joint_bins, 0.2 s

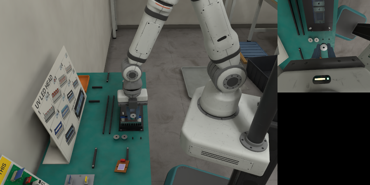R joints -26 20 138 -1 23 -88, 371 150 924, 0 -1 -100, -91 -42 1, 23. Torso joints 541. Base. Camera 86 811 1600, 29 -74 -61, -93 -36 -1

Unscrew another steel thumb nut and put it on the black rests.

124 133 127 130 124 219 1 128 128 128 128
